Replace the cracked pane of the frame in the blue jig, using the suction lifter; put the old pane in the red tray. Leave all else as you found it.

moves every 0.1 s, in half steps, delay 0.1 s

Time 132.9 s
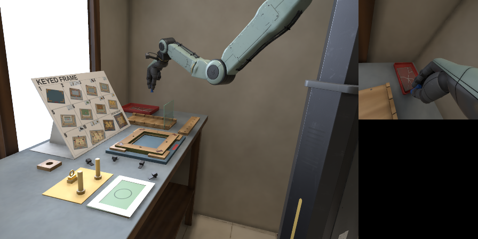C516 R468548576495600506460492591002t521545649i531565651m508566649r486552568e546517482

Rt501512496m500496498 B468500500
B478500501
B489500501
hold
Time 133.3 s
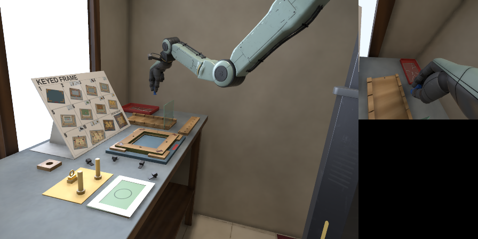C516 R471548564496600507460492591002t520545649i531565651m508566650r486552568e551516475

hold
hold
hold
hold
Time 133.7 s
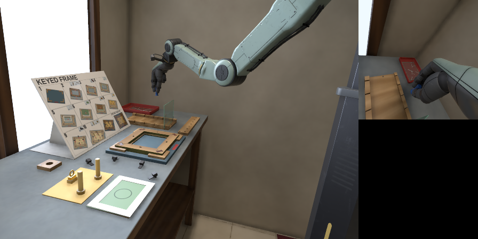C516 R473550568496600505460493591002t520545649i531565651m508566650r486552568e552515476

hold
hold
hold
hold
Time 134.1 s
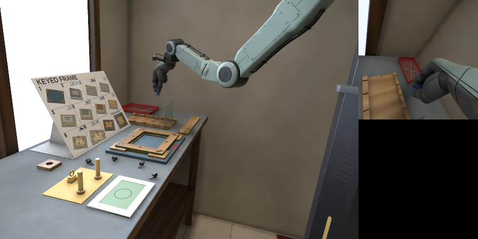C516 R473550567495600505460493591002t520545649i531565651m508566650r486552568e550517472

R508496492
R533498494
R558500491497504505500
R585502483491510512500
